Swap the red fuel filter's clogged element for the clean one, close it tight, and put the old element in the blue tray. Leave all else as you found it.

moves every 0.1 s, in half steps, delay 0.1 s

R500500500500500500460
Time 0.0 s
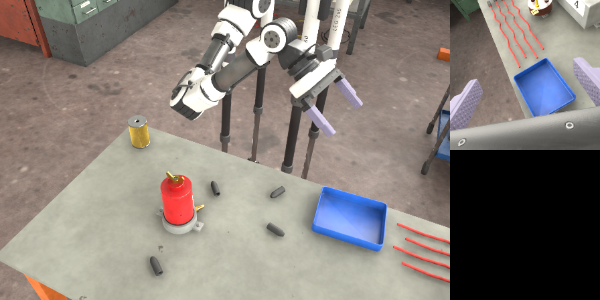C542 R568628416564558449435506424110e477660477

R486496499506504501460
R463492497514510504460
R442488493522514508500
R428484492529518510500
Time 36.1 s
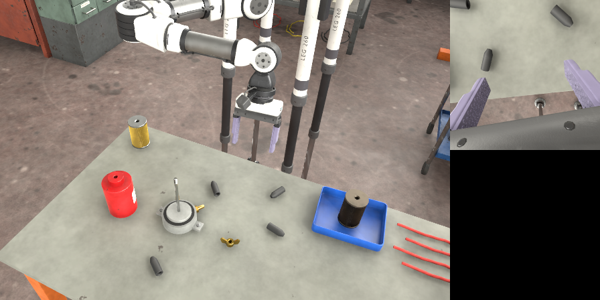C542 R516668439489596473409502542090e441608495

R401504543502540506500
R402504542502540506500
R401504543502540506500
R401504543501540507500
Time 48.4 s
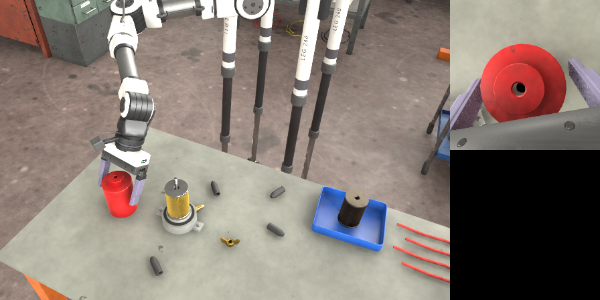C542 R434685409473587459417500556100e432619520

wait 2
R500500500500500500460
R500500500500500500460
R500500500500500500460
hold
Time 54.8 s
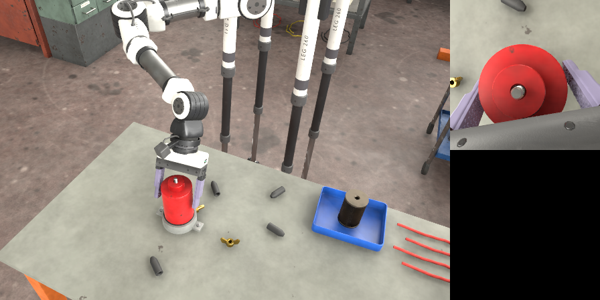C542 R473678399484587453405500532087e437612504

R511406538
R516402538503500500500
R534414519513496500500
R553438495523492496500
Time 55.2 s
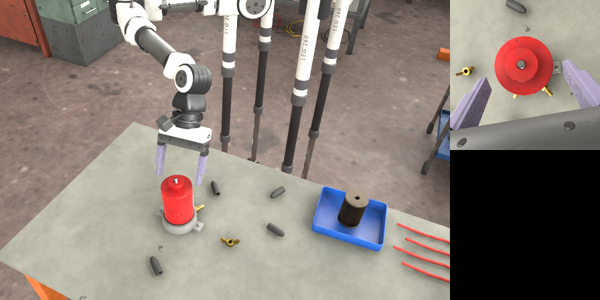C542 R476662405484587454405500532087e435604508

R567476465532486494500
R572510446536484493500
R574530436536484493500
R574536433536484493500
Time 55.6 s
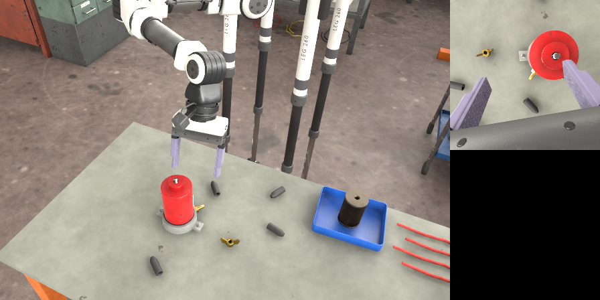C542 R490656398491596474403497522087e447599486

R571546436535484492500
R565560441532484492500
R547584456523488494500
R529598473513494497500
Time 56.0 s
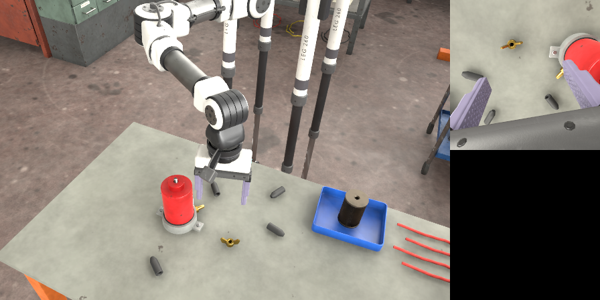C542 R504666386499600497401499511087e465607467

R511596488504498499500
R503576497
R500544500
R500516500
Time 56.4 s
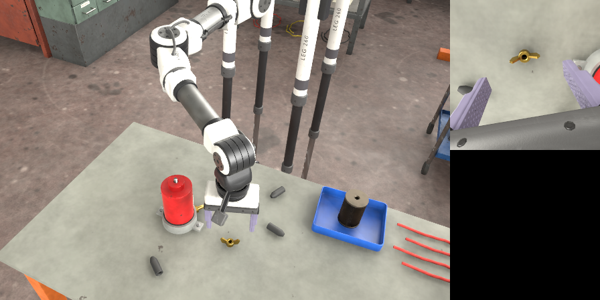C542 R506684383500600501400500509087e468615464

hold
hold
hold
R500520500500502500477
R500540500
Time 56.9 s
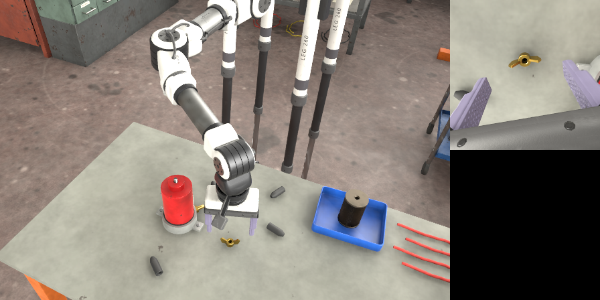C542 R506685383500600500400500509087e468615464

R500554500
R500550500499502498500
R501540502
R500528500500502500500
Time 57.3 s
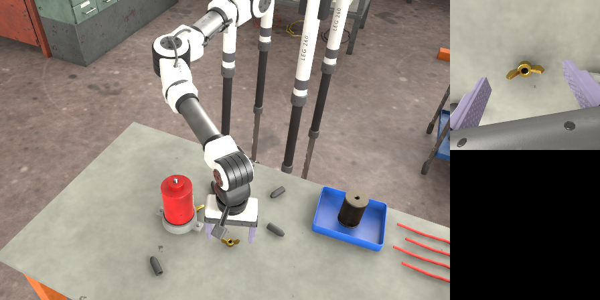C542 R506695383500600500401500511087e469620464

R500514500
hold
hold
hold
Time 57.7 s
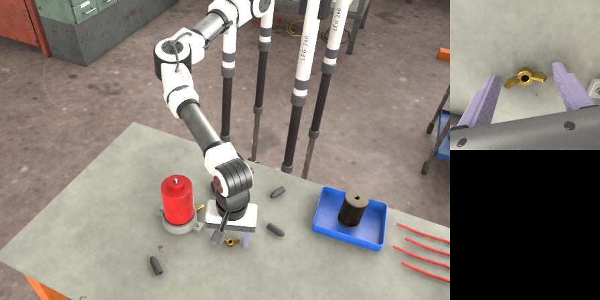C542 R506698383500600500401500511064e470621464

R500500500
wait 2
R500500500500500500460
R500500500500500500460
R500500500500500500460
R500500500500500500460
R500500500500500500460
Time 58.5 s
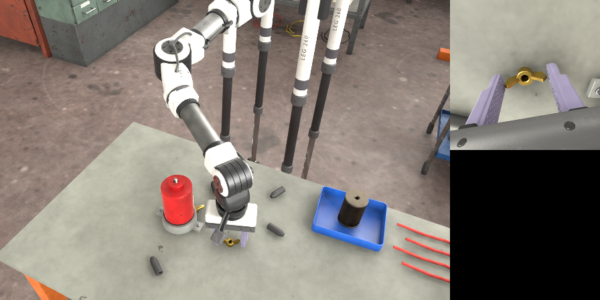C542 R506698383500600500401500511048e470621464

R500500500500500500490
R500500500500500500490
R500500500500500500490
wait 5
R500466500500494500500
R499428498500488500500
R499396498500484500500
R500388500500480500500
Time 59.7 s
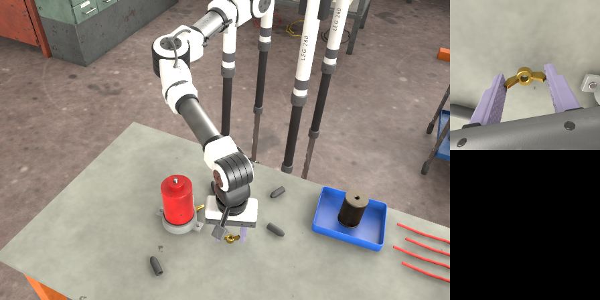C542 R506691383500600500400500507047e469618464

R496382501500478500500
R488382505502478499500
R473386512502474499500
R457398523500468500500
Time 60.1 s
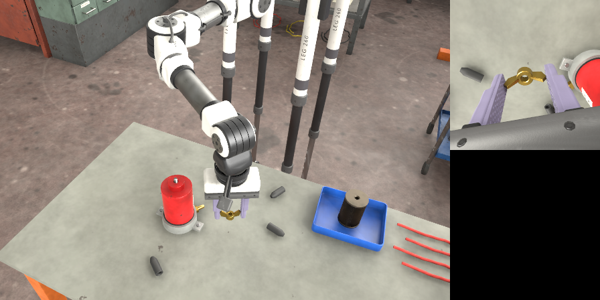C542 R505668384500600500400500493047e466606466

R434422537500462500500
R413448546500462500500
R401470553500462497500e434494568
R401486553502462499500e440504565
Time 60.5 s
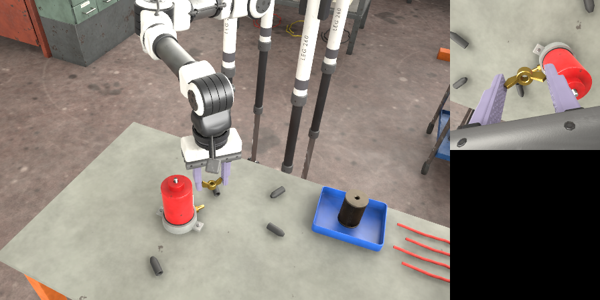C542 R493651391500600500405500468047e458597474

R415502548502468499500
R436510535500476500500
R464510519500488500500
hold
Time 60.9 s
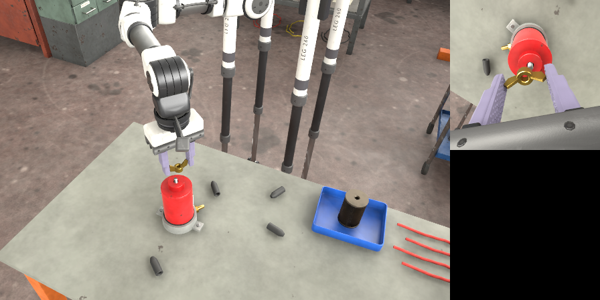C542 R474650401500600500415500447047e446599487

hold
hold
R500518500
R501536502
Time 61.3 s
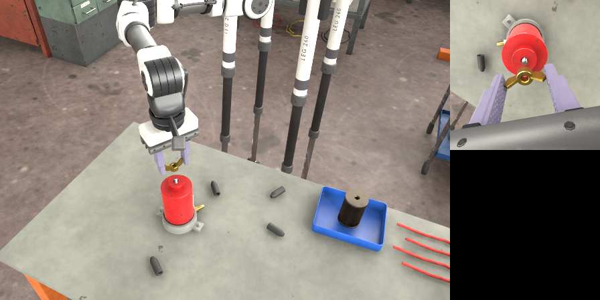C542 R474651401500600500416500446047e446599487

R501542502
R500534500
R500528500
R500522500500506500500
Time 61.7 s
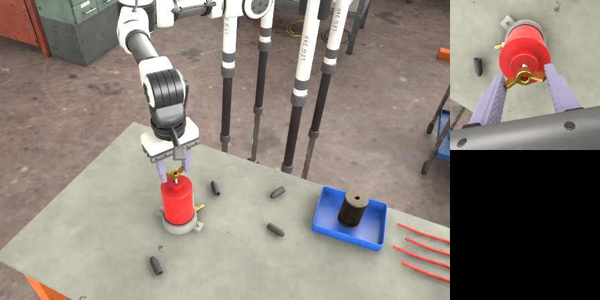C542 R474658401500600500416500446047e446603487

R500512500500536500500
R500506500500570500500
R499506498500590500500
R499506498501596502500
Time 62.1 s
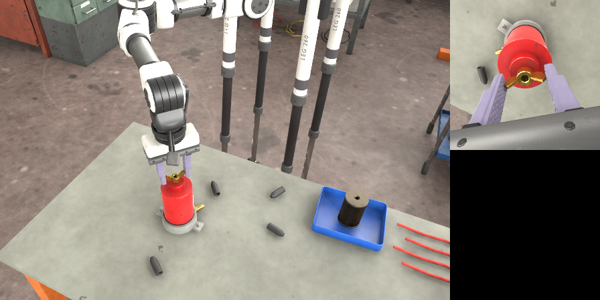C542 R474660401500600500405500468047e446603487

R499504498501596502500
R499504498501590502500
R499498498500560503500
R499494498
